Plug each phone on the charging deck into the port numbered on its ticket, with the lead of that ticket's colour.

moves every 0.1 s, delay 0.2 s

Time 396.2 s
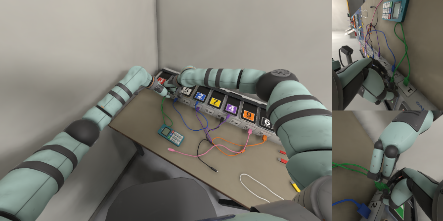C555 R508627372506598517414496551002t515529590i515550591m505537554e579558311 L500621364517575564415479548017t514481591i514439591m505464563e438587287 E491546

L500499499t500497500i500503500
Rt500507496i501493496 L504502500t501495500i501505500
R500498499500501500500t500510495i501490495 L508506502
Rt500506497i500494497 L510509503i500505500
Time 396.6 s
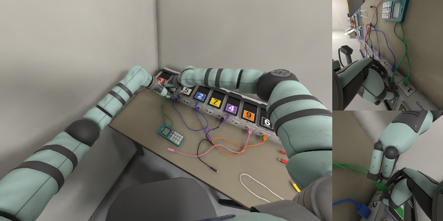C555 R508627372506598517414496551002t515529590i516550591m505537553e579558311 L501621365517575564415479548016t514480591i514440591m505464563e438587287 E491546

Rt500507497i501493497 L510510503i500505500
Rt500509496i502491495 L507509503t500499500
Rt500510495i502490494 L504506503t500498500i501505500
Rt501512494i502489493 L501502501t500497500i501505500
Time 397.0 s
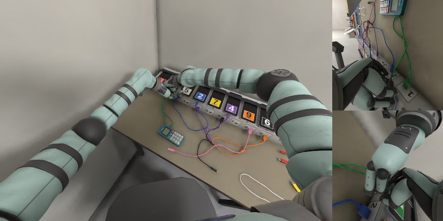C555 R508627372506598517415496552002t515529590i515550591m505537553e579558311 L505626366518575564415479548009t515476591i515446592m505464563e443586288 E491546

Rt501513493i502488493 Lt500497500i501505500
Ri503487492 Lt500497500i500503500
Lt500497500
Lt500497500
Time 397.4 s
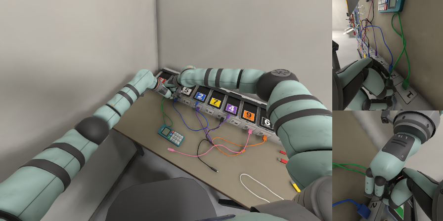C555 R508627372506598517415496552001t516529590i516550591m505537553e579558311 L506627367517575564415479548003t515474591i516452592m505464563e446585288 E491546

Lt500496500
Lt500499499i501503499m500500499
Lt500495497i501507497m500500498
L500499499t501490494i502511494m500500497
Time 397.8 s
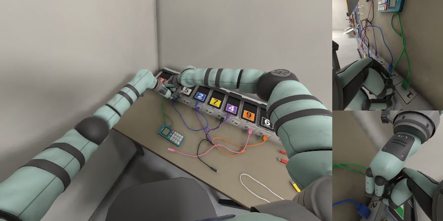C555 R508627372506598517415496552002t516529591i515550591m505537553e579558311 L506627367517575564415479548000t515471591i515452592m505464563e446585288 E491546

Lt500498500i500498501m500500501
L501498501i499496502
L503497503t499499501
R501498500500501500500t500512494i502489494m500501499 L504498505501500500500i499497501
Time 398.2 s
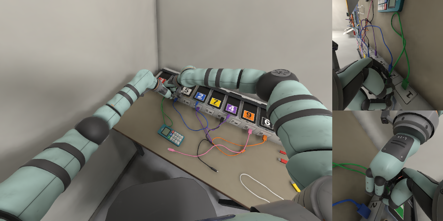C555 R508627372506598517415496552002t516529591i515550591m505537553e579558311 L506628368517575564415479548000t515469590i517455591m505464561e446585288 E491546

R501498501t500511494i502490494 L504498505
R502499502500501500500t500506497i501494497 L504498506t498499501
R502499503500501500500t501507496i501493496 L505499507
R502498503500501500500t501506497 L505498506t497500500i499499501
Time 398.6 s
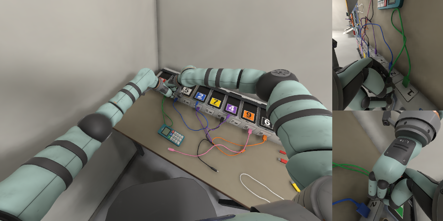C555 R509627373506598517415496553002t514529591i515550592m505538552e579558311 L507627370518575564415479548000t516468590i516453591m505464563e449582290 E491546

R502499503500501500500t501508496 Lt498496498i500504499m500500498
Rt501509495i502491495 Lt499491496i501508497m500500497
Rt501511494i502491494 Lt500487494i502511496
Rt501512493i502489493 Lm500500497
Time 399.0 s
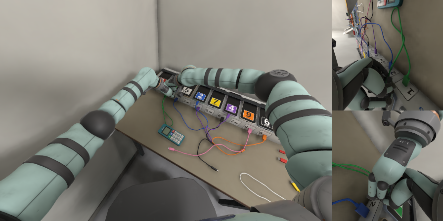C555 R509627374507598517416496554002t515529591i515549591m505538552e579558312 L508628372518574564415479548000t517468589i516453589m505464562e453579292 E491546

R502499501t501513493i502488493 Lm500500497
R501499499t502514492i503488492 Lt499488494
R500500497t501514492
Rt501515492i501487492 L503498502m500500497
L501497500
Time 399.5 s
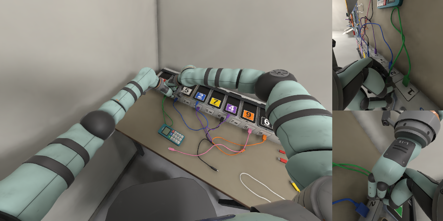C555 R509627374507598517416496554002t514529591i516549592m505538552e579558312 L508628372518574564415479548000t518468589i516454588m505463558e453579292 E491546

L501498500
L501498500m500500498
hold
hold
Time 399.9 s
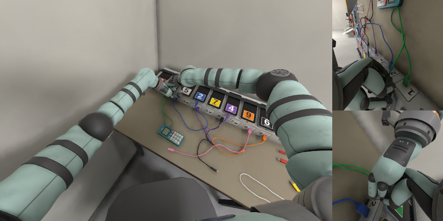C555 R509627373507598517416496554002t514530591i516550592m505538552e579558311 L507628370518574564415479548000t517468589i516454589m505463555e450581290 E491546

L501498500t499489494i502508496m500499499
L500498499t498494497i500503499m500500501
Lt497505501i499493501m500500505
L500497498t496513501i497486502m500499506
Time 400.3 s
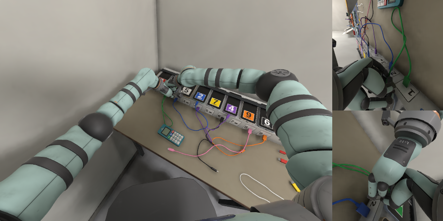C555 R509627373507598517416496554002t514530591i516550592m505538552e579558311 L507627370518575564415479548000t518468590i517454590m505463554e450581290 E491546

R499498498 L498495496t497515501i498485502m500500507
R499498498500501500500 L495492493t496515501i498488501
Rt503512493i501488493 L490488490t499507500i500496500
Rt502508496i500492496 L485485488t500501500i500499500
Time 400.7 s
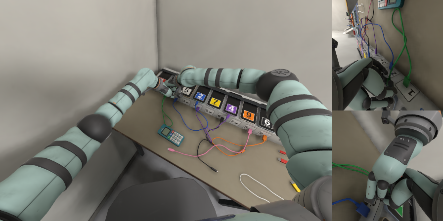C555 R508627372506598517416496554002t514530591i516550592m505538552e579558310 L506627369517574564415479548015t514479590i514441592m505463560e448582289 E491546

Rt502506497i499493497 L485486488i500501500
Rt502508496i499492496 L488489491
Rt502507496i501493496 L494493495
Rt502507497
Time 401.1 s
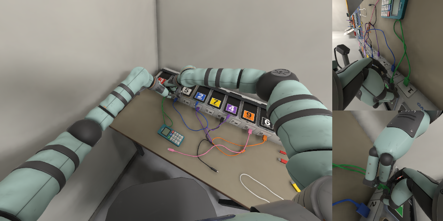C555 R508627372507598517416496555002t515529591i515550592m505538552e579557310 L501622365517574565415479548019t514483590i514439592m505463562e439587287 E491546

hold
Rt502508496i501492495
Rt502507497i501493496
Rt502508496i501492495 Le509503498
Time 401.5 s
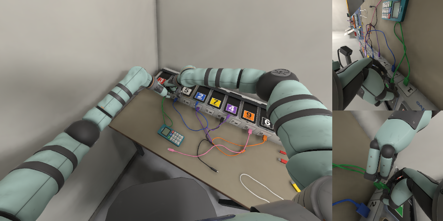C555 R508627372507598517416496555002t515529591i516550592m505538552e579557310 L500621364517575564415479548018t514482590i514439592m505463562e437587287 E491546

Rt502510495i502491495 Le517508495
Rt502511494i502489494 Le520510494
Rt502512493i502488493 Le521509494
Rt502513493i502487492 Le520506495
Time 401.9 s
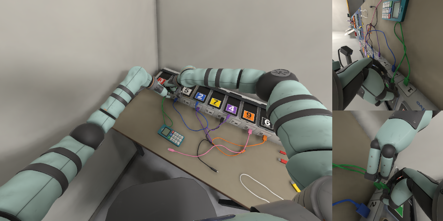C555 R508627372507598517416496555002t515530591i516550592m505538552e579558310 L500621364518575564415479548018t514482590i514439592m505463562e441590285 E491546

Rt502514492i502486491
Rt502513493i502488492
Rt502514492i502486491
hold
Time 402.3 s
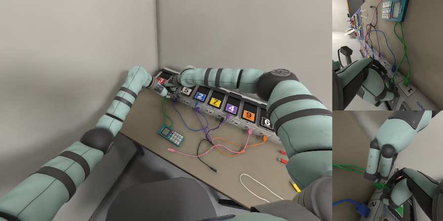C555 R508627372507598517416496555002t515530591i516550592m505538552e579558310 L500621364518575564415479548018t514482590i514439592m505463562e448593283 E491546

Ri500487492
Rt502508496i500491495 L498497498t500497500i500503500
Rt501502499i501498499 L498495496t500498499i500503499
Rt500499500i502500500 L497493494t500501500i500501500
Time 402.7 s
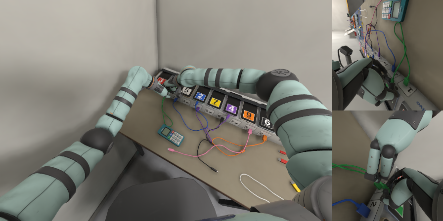C555 R508627372507598517416496555002t515530591i516550592m505538552e579558310 L500621364517575564415479548018t514482590i514439592m505463562e448593283 E491546

Rt500498500i502501500 L494489489t500499500i500501500e486503499
Rt500498500i501502500 L489486483t500495499i501506498m500500499e476505498
R499498499t500497500i500503500 L483484476t500498500i500501500m500500501e466506495
R499498499500501500500t500493501i500507500m500499502 L479483470t500497499i500504499m500500499e461506492
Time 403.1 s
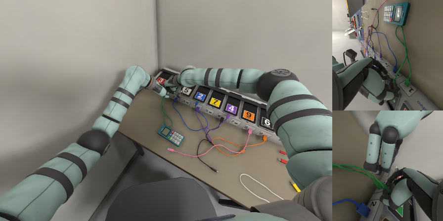C555 R508627372507598517416496555004t515528591i517551592m505538552e579557310 L498617361517574565415478547016t514481590i514442591m505463562e444594282 E491546

R499495498i498506500m500498506 L477485467t500500501i499498501m500500501e464508488
R499492497t499495500m500498506 L479488469i500499501
R497487494t499498499m500499506 L484491477t500501501
R495483488i498500500m500500505 L490494485
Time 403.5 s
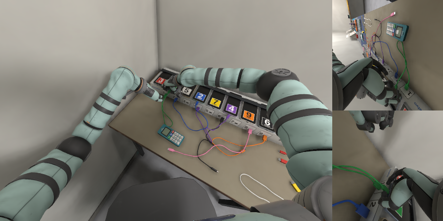C555 R508626372507598517417496555012t515522592i516557592m505537556e579557311 L490611349517574565415478547011t514478590i514444591m505463562e429598278 E491546

R492479481i499500499
R492476476501501501500
R498472473502503502500
R508468473503504503500
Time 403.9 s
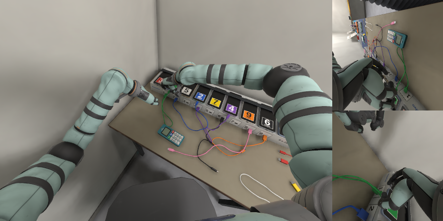C555 R506619367506598517417496556013t514521591i515558592m505536561e581553310 L486610344517574565415479547012t514478591i514443592m505463563e423600274 E491546

R521464477504506504500 L500498498
R531462481506509505500
R538460484507510505500
R541459486507510505500
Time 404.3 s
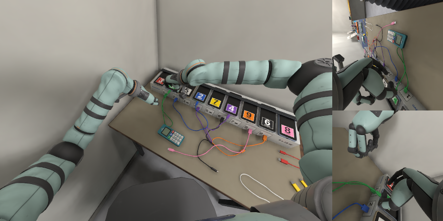C555 R511605356503597523422488562013t514521591i515558591m505536562e592547306 L486610344518574564415479548012t514478591i514443592m505463563e423600275 E491546

R541460486507510505500
R541460485508510504500
R541459486509510504500
R539460487508509504500
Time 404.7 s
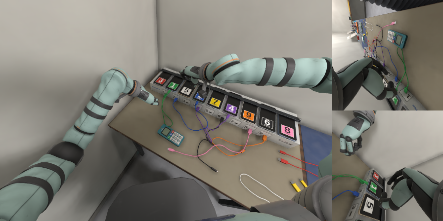C555 R528587351500594534434474570013t514521591i515558591m505536562e609539293 L486610344517575564415479548012t514478591i514443592m505463563e422600275 E491546

R535465487507508503500
R529471489506507502500
R520479493504505501500
R511487496503503500500
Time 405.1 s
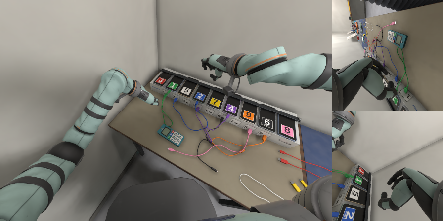C555 R544572345500589545445462574013t514521591i515558591m505536562e621531275 L486610344517574564415479548012t514478591i514443592m505463563e422600275 E491546

R504493498
R501497499500501500500
hold
L499498499
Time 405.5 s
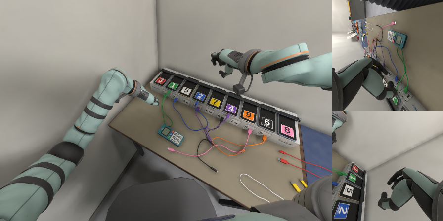C555 R549567344501587549448459575013t514521591i515558591m505536562e624528268 L486610344517575564415479548012t514478591i514443592m505463563e422600275 E491546

B500499499
B497495491
B493488479
B489480467
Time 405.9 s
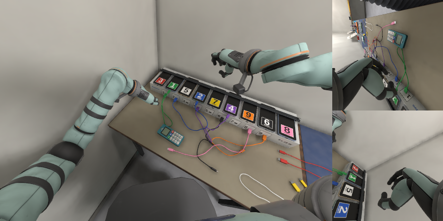C555 R549567344501588548449459575013t514521591i515558591m505536562e624528268 L486610344518575564415479548012t514478591i514443592m505463563e422600275 E491546

B485473455
B481467444
B478462436
B476459431
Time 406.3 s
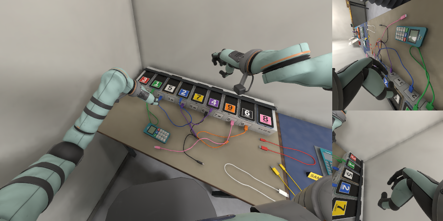C555 R550567344502588548449459575013t514521591i515558591m505536562e622527270 L486610344518574564415479548012t514478591i514443592m505463563e420600273 E492546

B475457427
B474456425
B474457426
B475458429
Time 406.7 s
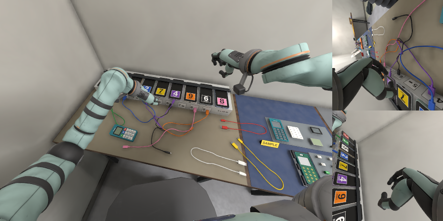C555 R549567344501588548449459575013t514521591i515558591m505536562e620528271 L486610344517575564415479548012t514478591i514443592m505463563e418600273 E491546

B478462434
B481467443
B484472453
B488478464
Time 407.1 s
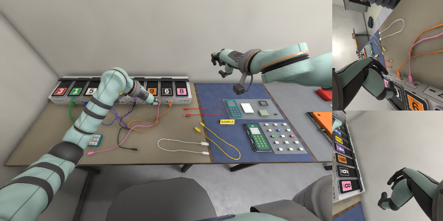C555 R549567344501588548449459575013t514521591i515558591m505536562e619528271 L485609344517575564415478548012t514478591i514443592m505463563e417600274 E491546

B492486476
B496493489
hold
hold
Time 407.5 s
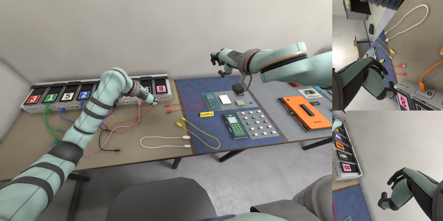C555 R548567344501588548449459575013t514521591i515558591m505536562e622528270 L485610344517575564415478548012t514478591i514443592m505463563e420600275 E491546

hold
hold
hold
hold
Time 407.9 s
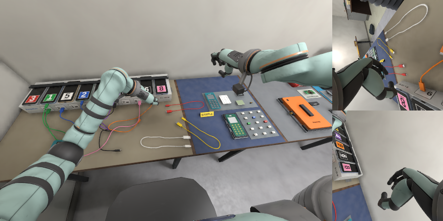C555 R549567344501588548448459575013t514521591i515558591m505536562e625528268 L486610344518575564415479548012t514478591i514443592m505463563e423600275 E491546

hold
hold
L500499499499496500500
L503499499498492500500
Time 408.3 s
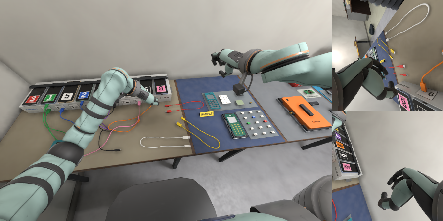C555 R549567344501588548449459575013t514521591i515558591m505536562e624528268 L486610344517575564415479548012t514478591i514443592m505463563e422600275 E491546

L505500499496486501500
L507501500495480501500
L509501500493474500500
L510501500492471499500e519503502
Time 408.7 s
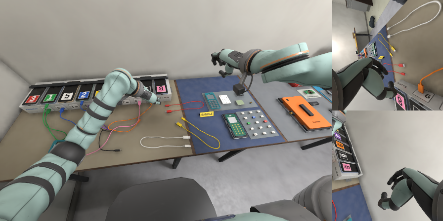C555 R549567344501588548449459575013t514521591i515558591m505536562e624528268 L487610344506578563408480534012t514478591i514443592m505463563e424600275 E491546

L510501501492469499500e516499505
L510502501492469498500e509492509
L510502501493469496500e505488511
L509502501493468495500e505487512
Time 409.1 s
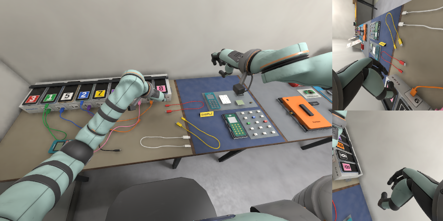C555 R549567344501588548449459575013t514521591i515558591m505536562e624528268 L491612345481585550402482493012t514478591i514443592m505463563e430601276 E491546

L508502501494468494500e504485513
L509502501495468493500e506486512
L508502501495468492500e507485512
L508502501496468491500e506483512
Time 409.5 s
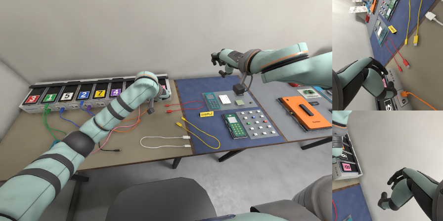C555 R549567344501588548449459575013t514521591i515558591m505536562e624528268 L495614345469590529415486450012t514478591i514443592m505463563e432595282 E491546

L507502501497468491500e506483512
L507502501498468491500e513492507
L507502501500468491500e520502500
L507502501501468491500
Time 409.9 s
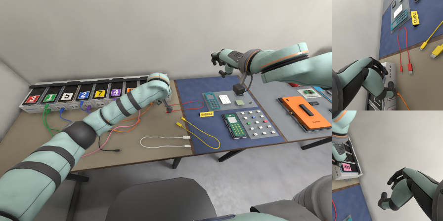C555 R549567344501588548449459575013t514521591i515558591m505536562e624528268 L499616345471595508447491416012t514478591i514443592m505463563e435588287 E491546

L507503500502469491500
L507504499503470492500
L506507499503474494500
L504512499503480496500
